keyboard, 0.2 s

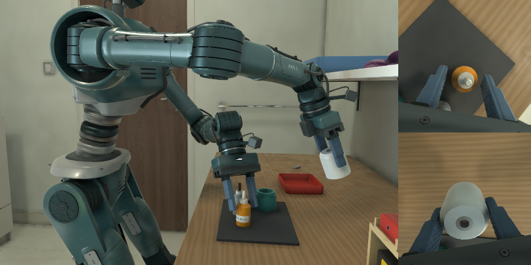R 325 181 805, 37 93 4, 13 -1 -99, 57. L 107 290 787, 16 90 -40, -93 0 -38, 48. Base. Camera 1129, 0 14 99, 100 0 0

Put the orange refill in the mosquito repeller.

R> x10 L> x18
